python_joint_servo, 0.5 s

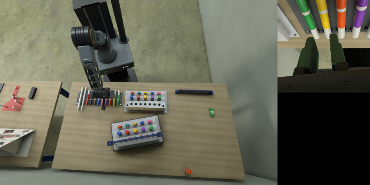R joints 12 31 120 14 45 -7, 393 -39 945, -23 22 -95, -30 -94 -15, 22. Torso joints 590. Base. Camera 834 122 1934, -38 4 -92, 26 96 -6
arm.servo_j([0.213, 0.546, 2.103, 0.241, 0.786, -0.123])
arm.gripper.move(0.022)
torso.move(0.590)
base.move(0.000, 0.000, 0.000)

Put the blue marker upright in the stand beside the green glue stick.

arm.servo_j([0.374, 0.829, 1.696, -0.001, 1.273, -0.067])
